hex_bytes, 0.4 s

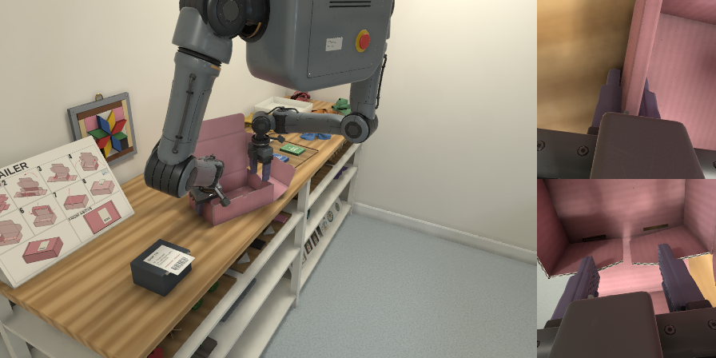R -11 659 1265, -1 100 1, -65 -1 76, 62. L -212 721 1102, -24 92 29, 77 0 64, 14. Base. Camera 1586, 2 47 88, 100 -3 0

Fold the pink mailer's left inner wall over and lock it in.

80080080080080080055E7D7804852800800800E10800800800
